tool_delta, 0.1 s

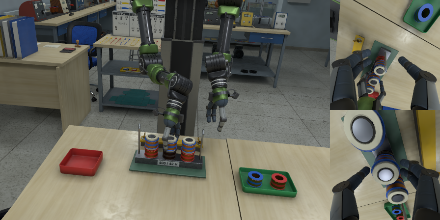R 54 618 1034, 0 100 0, 39 0 92, 67, tips 0 -43 146, 12 42 147, -12 41 147. L 230 527 1042, 0 100 0, 25 0 -97, 61, tips 0 39 145, 12 -38 147, -12 -38 147. Base. Camera 1491, 2 42 91, 100 -5 0

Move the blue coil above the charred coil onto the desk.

R500500500500500500498t500503500i500498500m500498500 L500500500500500500501t500500501i500500500m500500500 B500500500
